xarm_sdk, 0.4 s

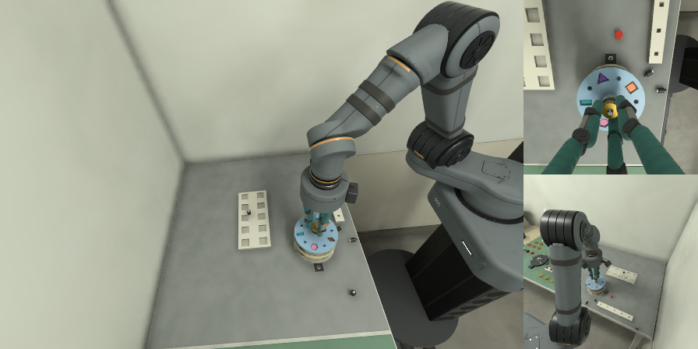R 484 4 110, 1 0 -100, -73 -68 0, 24. Base. Camera 597 338 711, 3 -67 -74, -100 5 -9
arm.set_servo_cartesian([484.1, 3.8, 109.9, -179.9, -0.3, -47.0])
arm.set_gripper_position(156)
base.move(0.0, 0.0, 0.0)

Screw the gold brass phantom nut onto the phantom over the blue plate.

arm.set_servo_cartesian([484.4, 4.8, 107.8, -179.6, 0.0, -97.4])
arm.set_gripper_position(106)
base.move(0.0, 0.1, 0.0)
